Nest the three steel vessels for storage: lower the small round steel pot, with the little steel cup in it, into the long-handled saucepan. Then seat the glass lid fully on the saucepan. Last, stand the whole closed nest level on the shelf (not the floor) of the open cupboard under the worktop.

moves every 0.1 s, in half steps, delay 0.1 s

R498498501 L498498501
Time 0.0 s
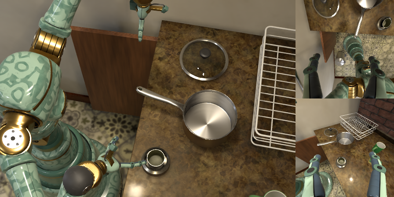C564 R484763341563551558572488432083t500451596i500549597e429793294 L493760436500600500481500402083t500550596i500451597e449742474

Rt500498499i500502499
Rt500491495i500509495
Rt500483489i500517489 L496500501
Rt500481485i500520485
Rt500485488i500516487
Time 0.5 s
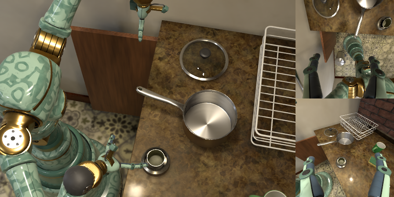C564 R485763341563551558572488432083t500438589i500560590e429793294 L493761436500600500481500402083t500550596i500451597e449742474

hold
hold
hold
R497500503t500498498i500501499 L498500501t500499500i500501500
R498506504498502501500t500504503i500495504 L505504503502494499500t500490500i500512500
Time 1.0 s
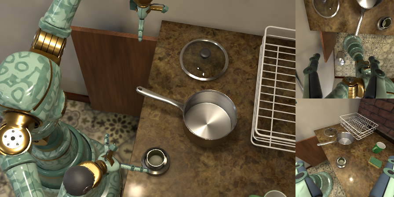C564 R485763341563551558572488432083t500429582i500571581e429793294 L493760436500600500481500402083t500550596i500451597e449742474

R499514506500506503500t500504503 L512512505505488496500t500488500i500512500e513508497
R502528509499510506500t500504503i500495504 L526524507508478494500t500489500i500511500e522514498
R504542515498514510500t500503502i500497502 L539536510512468493500t500496501i500504501
R506556521496520514500t500499499 L553550514515458490500t500486501i500523499
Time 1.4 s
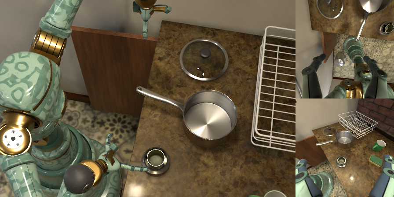C564 R485767342564553556570490429083t500433584i500566586e428794294 L497763437502600503490504401064t500538597i500463597e452744474

R509568524495524517500t500505504i500488507 L562562516519450485500t500501499i500502499e537520485
R510574525497526518500t500502502i500499501 L566568521522448482500t500502499
R512578527497526518500t500506505i500491505 L569572524522448479500t500504499i500491499
R510580528495526519500t500499500i500504497 L566574526524450475500e541526477
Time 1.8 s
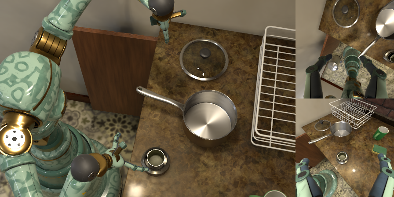C564 R487781347566562543558495418083t500436587i500560590e428797294 L510777440508598519526516405053t500534597i500470597e458747471

R509580526495528519500t500499499i500504497 L563576526524454473500e543534477
R512578527497528518500 L561580527523458471500e546544480
R512578527495528519500 L558582530523460468500e547554485
R512580527495528519500 L555584530525466464500e545562486
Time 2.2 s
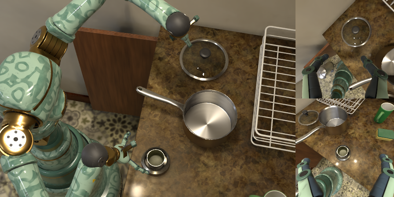C564 R490799352563572527540500408083t500436587i500563588e433801297 L525794447516590540561523424057t500534597i500466597e467754467

R512580527495526519500 L552586529524470463500e540564486
R510576525497526518500 L549586525521476459500e536564484
R509572524495524517500 L543584521520482461500e530568486
R506560521496520514500 L534572516516488466500e524562485
